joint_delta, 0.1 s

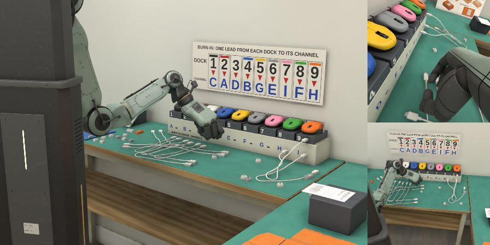R joints 38 9 103 -33 -90 88, 441 -414 53, 32 -17 -93, -56 -83 -4, 7, tips 22 38 128, 24 75 130, 8 53 89, -14 48 80. Torso joints 635. Base. Camera -1298 -671 552, 95 20 -24, 21 -98 0

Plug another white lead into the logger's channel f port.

R454481508490483540500t500500500i499500501m500500500r500500500 B500500500
